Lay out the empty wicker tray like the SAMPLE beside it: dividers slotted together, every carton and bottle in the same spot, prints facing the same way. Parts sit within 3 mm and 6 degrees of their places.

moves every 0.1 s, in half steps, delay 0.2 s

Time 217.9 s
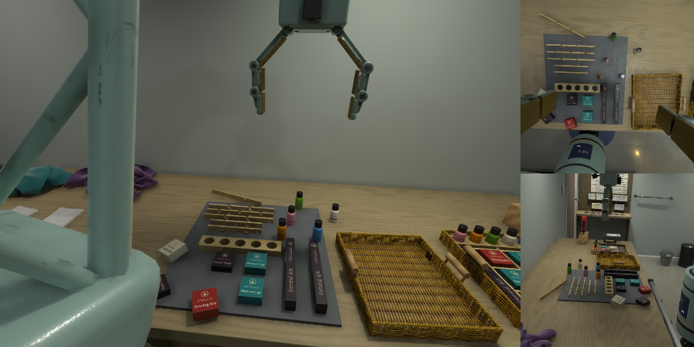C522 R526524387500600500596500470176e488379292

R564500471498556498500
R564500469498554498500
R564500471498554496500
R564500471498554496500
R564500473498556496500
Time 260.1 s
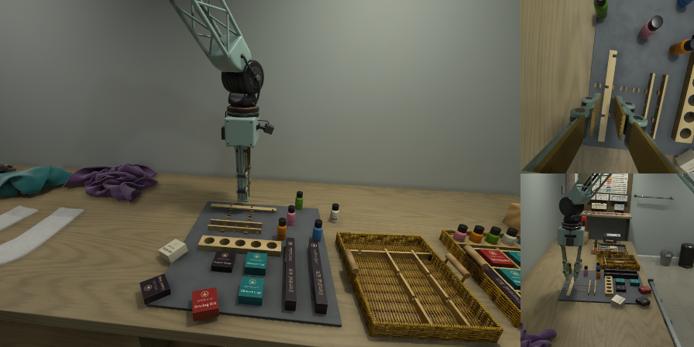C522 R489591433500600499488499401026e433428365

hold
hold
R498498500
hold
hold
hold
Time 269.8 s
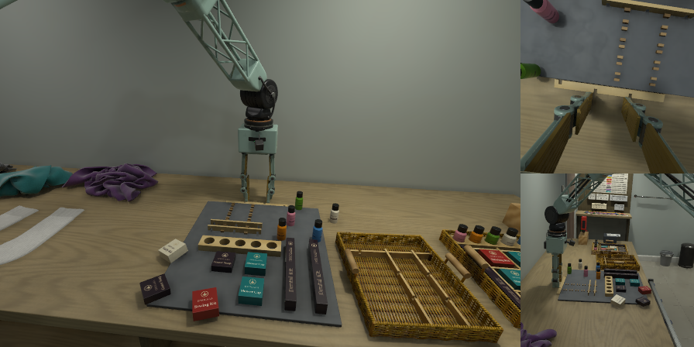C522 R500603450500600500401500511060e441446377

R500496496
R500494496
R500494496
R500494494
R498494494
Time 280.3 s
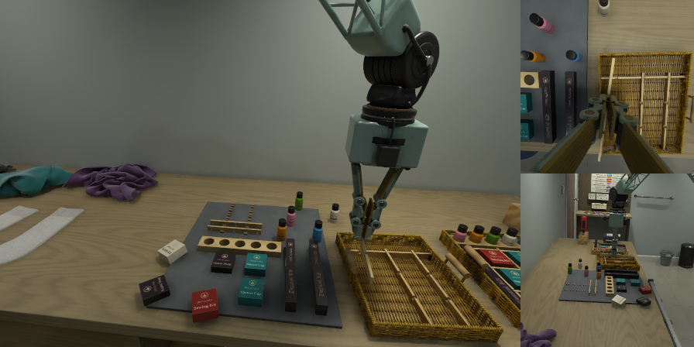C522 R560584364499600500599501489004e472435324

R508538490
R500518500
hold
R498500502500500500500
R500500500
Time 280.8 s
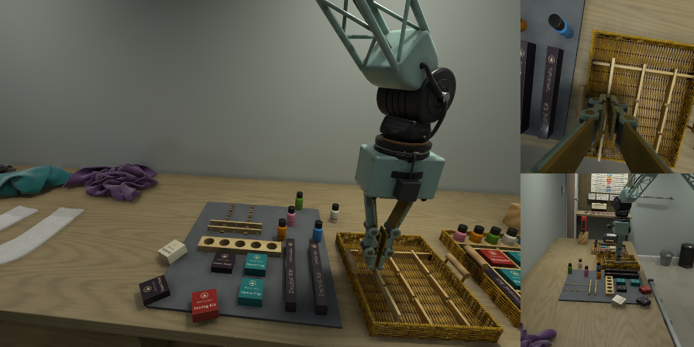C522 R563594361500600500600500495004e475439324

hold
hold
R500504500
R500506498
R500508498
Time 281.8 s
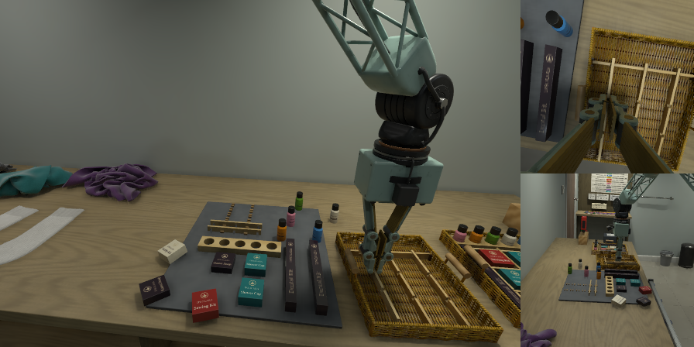C522 R563597361500600500600500495004e476440324

R500512500
R500512500
R500508500
hold
R500502500
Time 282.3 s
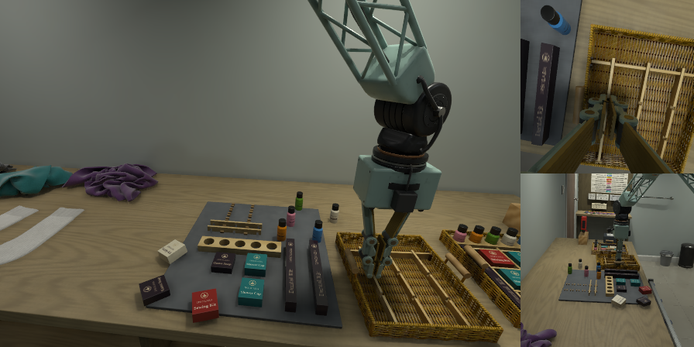C522 R563599361500600500600500495004e477442324

R500502500500500500510
R500502500500500500507
hold
R500500500
hold
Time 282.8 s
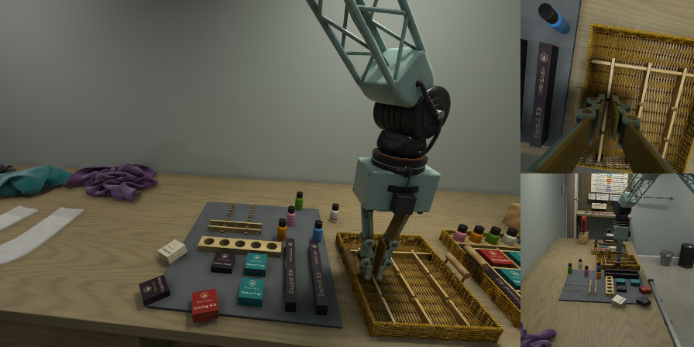C522 R563600361500600500600500495013e478442324

hold
hold
R500484500
R500462500
R492432504500496500500
R484418508500492500503
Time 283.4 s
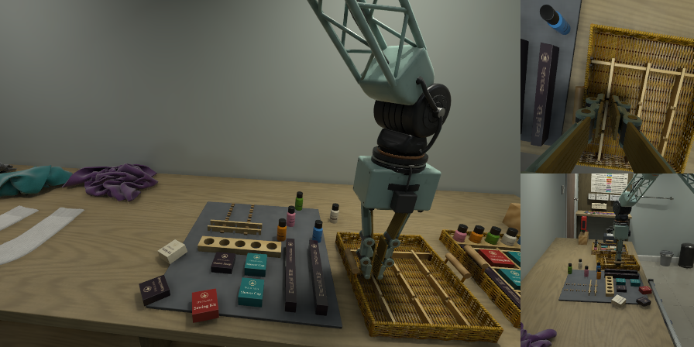C522 R562595361500600500600500495013e476440324

R462430519500482500500
R444456529500472502500
R431484537500464502500
R427494537498462502500
R423500537498460502500
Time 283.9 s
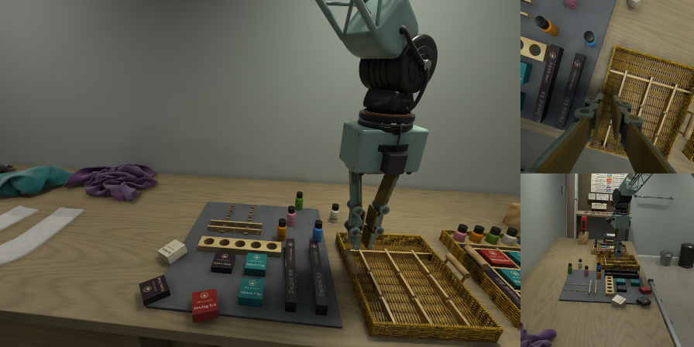C522 R551582366501600500599499515016e465428324

R425500539500462502500
R425500537500462504500
R425500537500462504500
R425500537500460504500
R425500537500462502500
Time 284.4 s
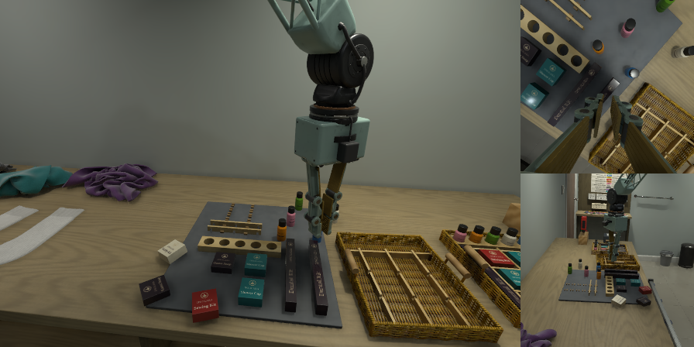C522 R529582377501600500585499552016e453420330

R425500537500462502500
R425500539500462504500
R427502537500462504500
R427508537500462502500
R425516537502462502500
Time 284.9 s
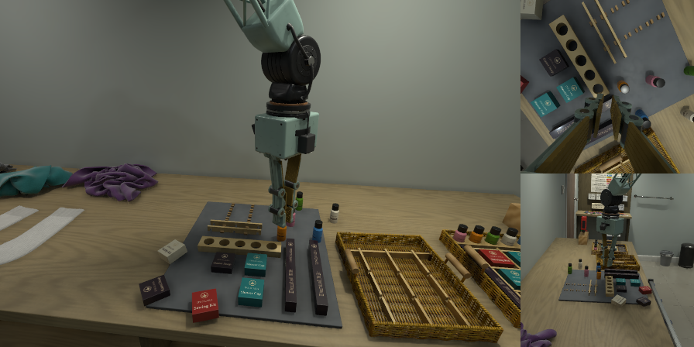C522 R511582386501600499564500577016e442415336

R425522539502462504500
R425528537500462504500
R425532539500462502500
R427532537500462502500
R430526533502464502500
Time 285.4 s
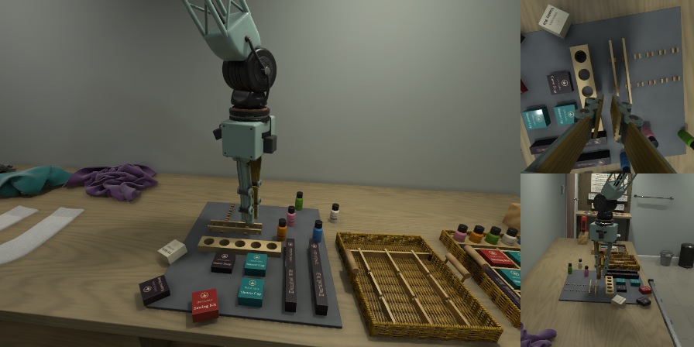C522 R491588396501600499533500594016e434414345

R446516527502472502500
R464508517502482502500
R484504508
hold
hold
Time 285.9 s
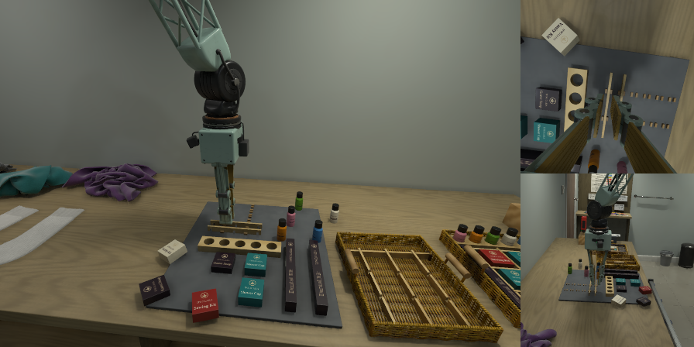C522 R478592402501600500511500599016e428414350

R502500500500500502500
hold
hold
R498512500
R496526500
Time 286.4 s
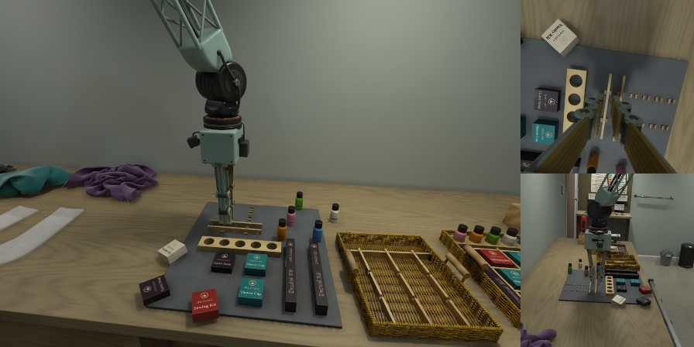C522 R478593402500600500511500599016e429414350

R496534502
R498530500
R500520500
R500510500
R500504500
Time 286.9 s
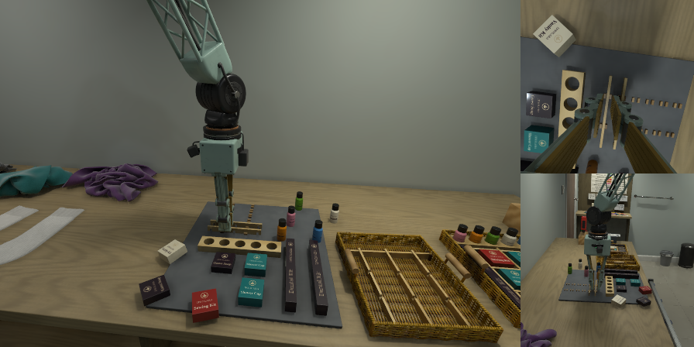C522 R478600402500600500511500599016e432418353

hold
R500500500500500500484
hold
R500500500
hold
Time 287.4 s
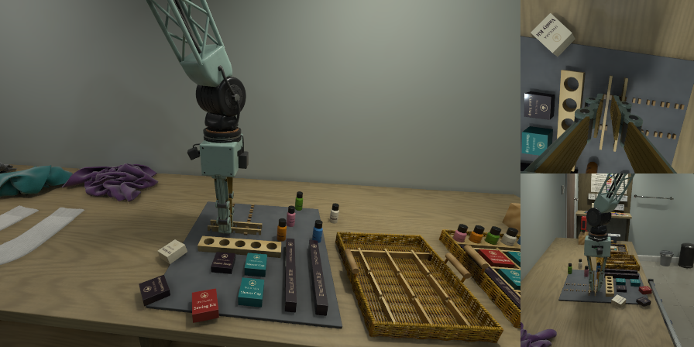C522 R478600402500600500511500599004e432418353

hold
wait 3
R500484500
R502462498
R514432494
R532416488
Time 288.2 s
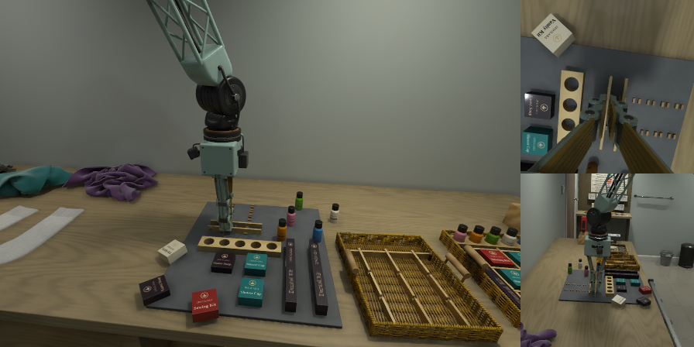C522 R478598402500600500511500599003e430416352

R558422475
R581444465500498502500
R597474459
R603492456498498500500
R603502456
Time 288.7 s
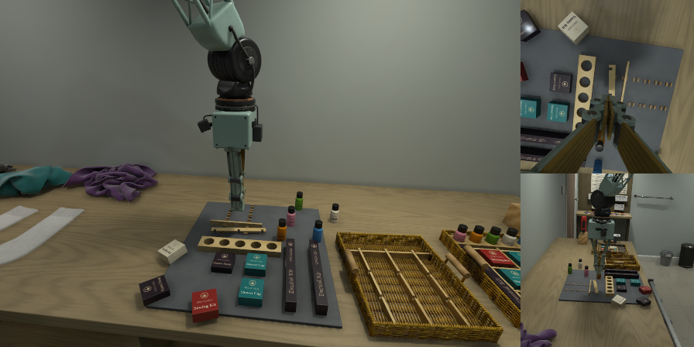C522 R492580397500600501510499599000e433411340

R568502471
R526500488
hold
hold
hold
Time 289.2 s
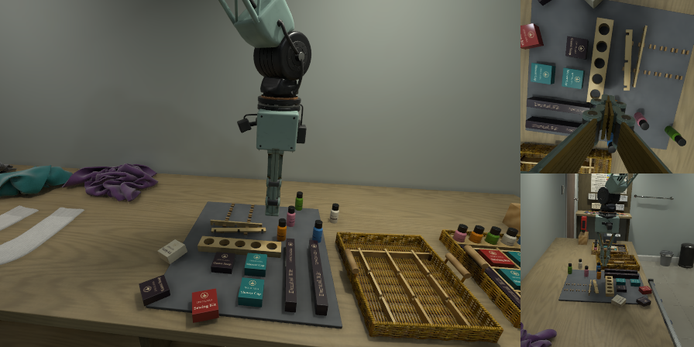C522 R508580390499600500510500600000e441414337

R488502508500500500500
R474504516500500500515
R454512533
R437520545500502500500
R427532551
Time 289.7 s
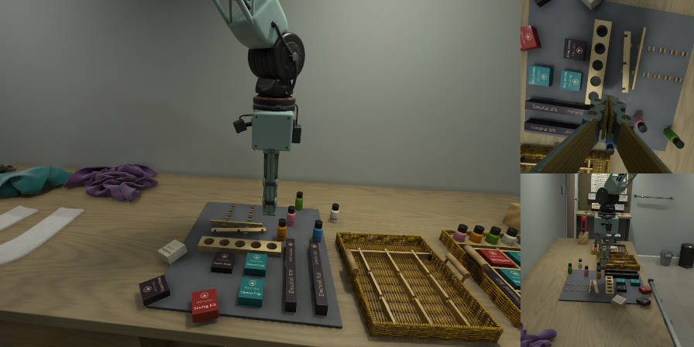C522 R503581393500600500510500600001e438414339

R425538551
R427540551
R433536547
R449526535
R466516523502502502500
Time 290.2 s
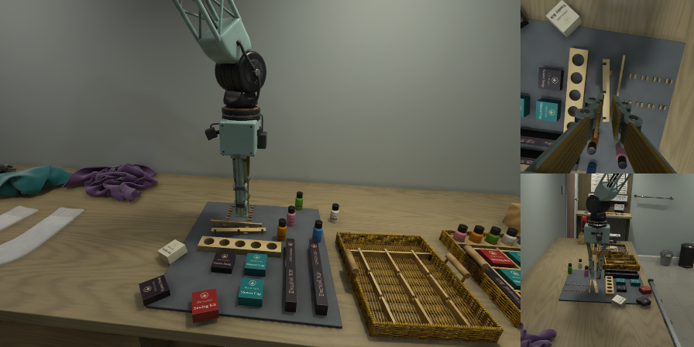C522 R486589405501600499511501599015e431416351

R484506510
hold
hold
hold
hold
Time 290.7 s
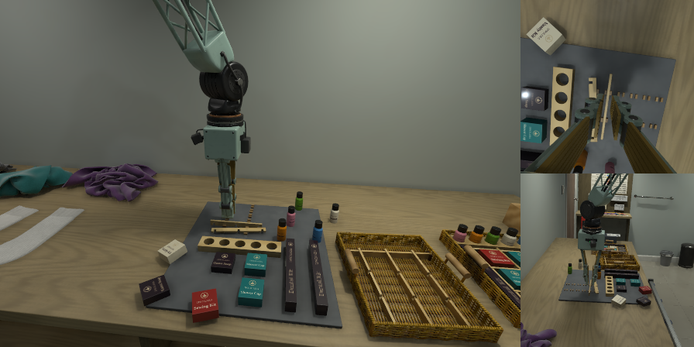C522 R479593409500600500511500599015e429417354

R498512502
R496526502
R496534502
R498530500
R500520500
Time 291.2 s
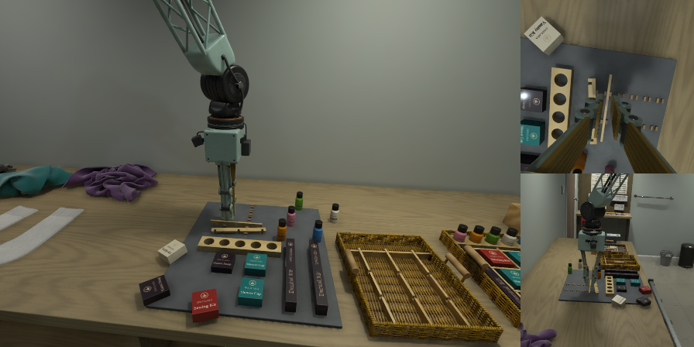C522 R479597410500600500511500599015e431419356

R500510500
R500504500
hold
hold
R500498500500500500485
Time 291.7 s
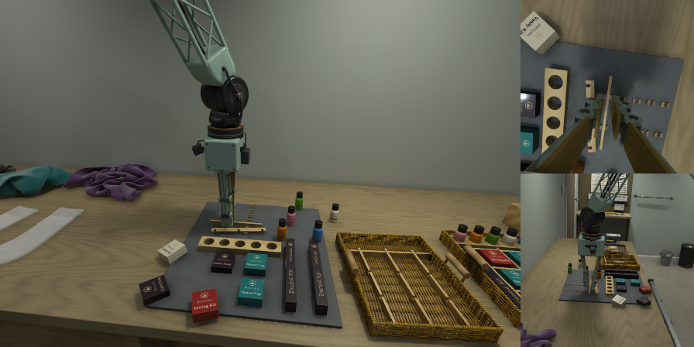C522 R479600410500600500512500599015e432421357

R500500500
hold
hold
hold
hold
hold
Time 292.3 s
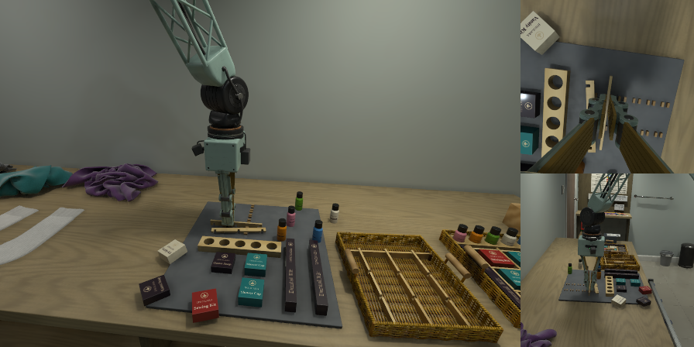C522 R479600410500600500512500599003e432421357

hold
R502482500
R504462498
R518434490
R538418479
R564424467498498502500
R583444459
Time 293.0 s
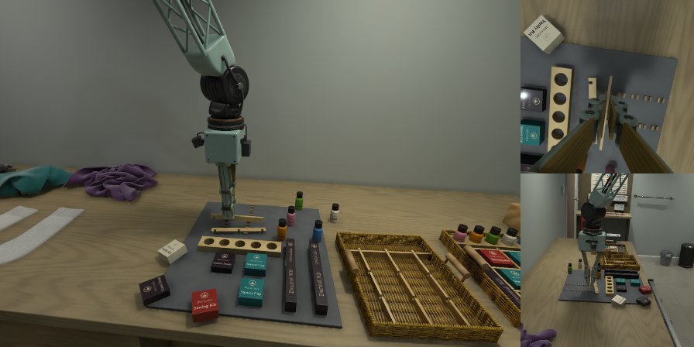C522 R483588407500600500511500599003e429414350

R595474453498498500500
R601490448
R603502448500498498500
R603504448
R603502446498498496500
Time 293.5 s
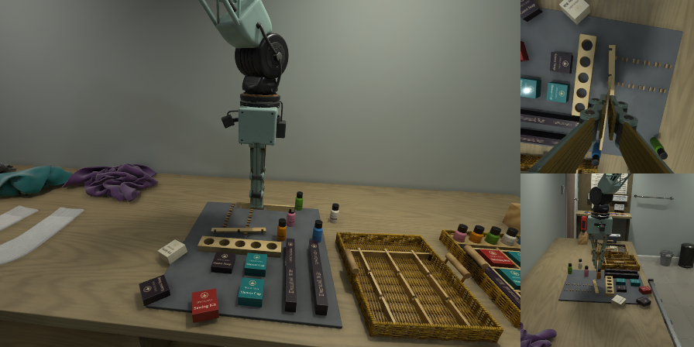C522 R505580397499600500510500600003e441416340

R603500448
R601502448498498496500
R601502448
R601502446500498496500
R603502446500498496500
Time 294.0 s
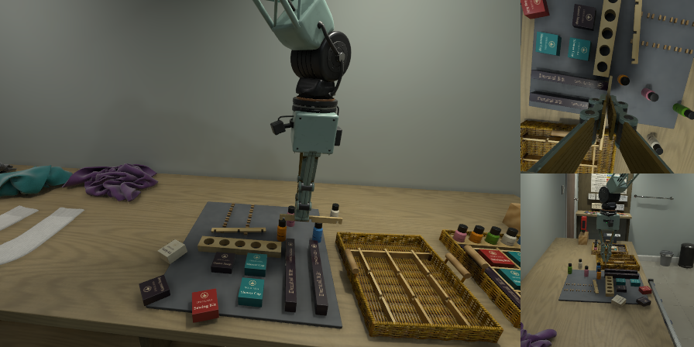C522 R532580383498600500508500600003e456424333

R603502448500498496500
R603506450
R599514449498498496500
R595526451
R577550463500498496500
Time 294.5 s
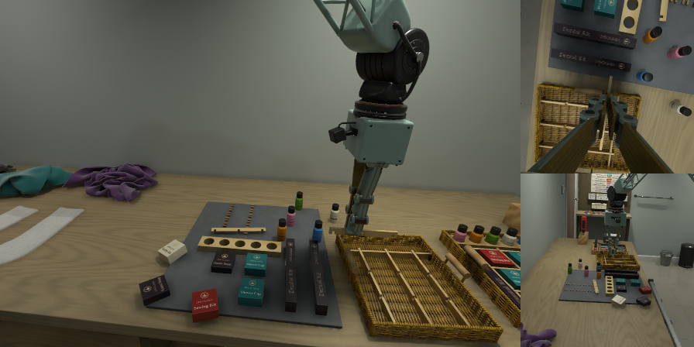C522 R559580369498600500506500600003e471435325

R554566475
R528562488
R508540496
R498520500
hold
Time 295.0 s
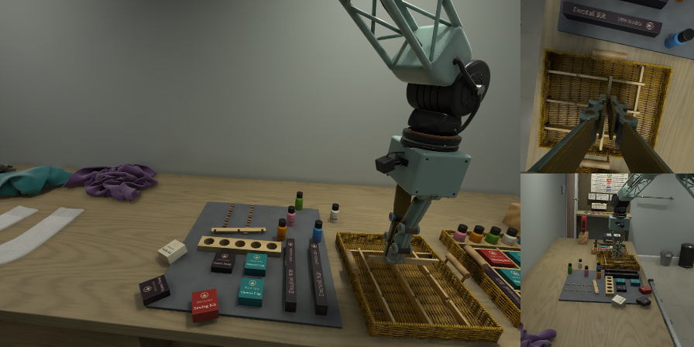C522 R574593362498600500505500600003e482447323

hold
R500500502
hold
hold
hold
